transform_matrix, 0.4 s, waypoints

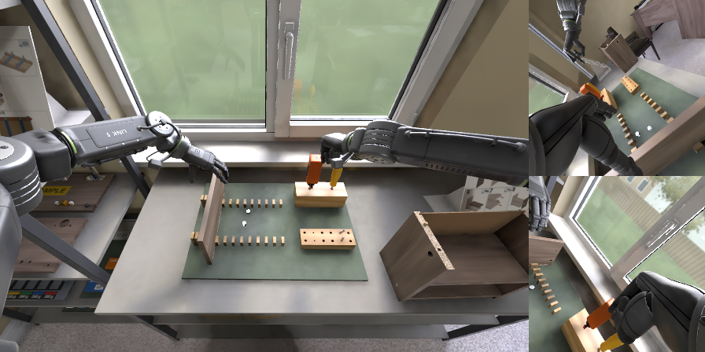R 593 -166 1054, 19 7 -98, 92 34 20, 0, tips 18 37 68, 15 40 105, 5 37 62, -9 34 56, -19 32 50. L 587 166 981, 1 -3 -100, 0 100 -3, 81, tips 13 11 103, 18 -89 104, 3 -90 105, -11 -90 102, -23 -85 87. Base. Head 0 46. Camera 135 0 1471, 69 0 -72, 0 -100 0
right matrix: -0.346 0.919 0.188 0.593 0.938 0.339 0.069 -0.166 0.000 0.200 -0.980 1.054; gripper: 0.000; thumb: 0.018 0.037 0.068; index: 0.015 0.040 0.105; middle: 0.005 0.037 0.062; ring: -0.009 0.034 0.056; little: -0.019 0.032 0.050
left matrix: -1.000 0.000 0.013 0.587 0.000 0.999 -0.033 0.166 -0.013 -0.033 -0.999 0.981; gripper: 0.081; thumb: 0.013 0.011 0.103; index: 0.018 -0.089 0.104; middle: 0.003 -0.090 0.105; ring: -0.011 -0.090 0.102; little: -0.023 -0.085 0.087
base: 0.000 0.000 0.000
head: -0.001 0.804

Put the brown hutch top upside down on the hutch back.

right matrix: -0.346 0.919 0.188 0.593 0.938 0.339 0.068 -0.167 -0.001 0.200 -0.980 1.054; index: 0.014 0.040 0.105; little: -0.018 0.032 0.050
left matrix: -1.000 0.009 -0.002 0.586 0.009 1.000 0.008 0.174 0.002 0.008 -1.000 0.981; little: -0.024 -0.088 0.085
